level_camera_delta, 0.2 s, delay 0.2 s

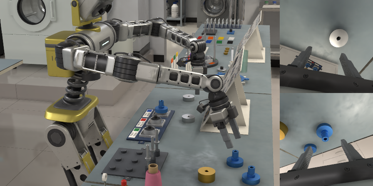R 304 657 1409, 35 92 -19, 49 0 87, 76. L 255 680 2034, 0 100 0, 7 0 100, 76. Base. Camera 1567, -1 32 95, 100 2 0

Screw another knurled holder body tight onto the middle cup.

R503511495499499499500 L500500500 B500500500
